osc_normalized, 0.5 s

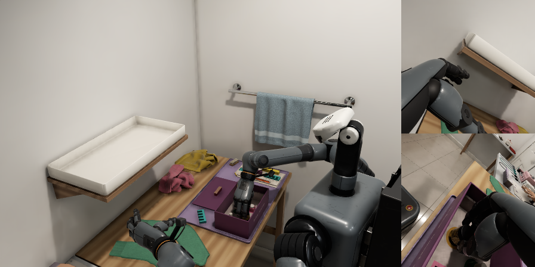R 443 -94 60, 1 1 -100, -22 97 1, 25, tips 17 26 124, 25 69 124, 6 66 125, -14 43 56. L 457 359 311, 57 -77 -28, -81 -57 -10, 96, tips 17 13 122, 29 -106 123, 6 -107 125, -18 -107 121. Base. Camera -204 837 974, 62 -65 -43, -74 -67 -4

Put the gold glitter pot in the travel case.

[0.021, 0.011, -0.051, 0.000, 0.002, -0.013, 0.79, 0.000, 0.000, 0.000, 0.000, 0.000, 0.000, 0.000, 0.000, 0.000, 0.000, 0.000, 0.000, 0.000, 0.000, 0.000, 0.000, 0.000, 0.000, -1.00, 0.000, 0.000, 0.000, 0.000, 0.000, 0.000, 0.000, 0.000, 0.000, 0.000, 0.000, 0.000, 0.000, 0.000, 0.000]
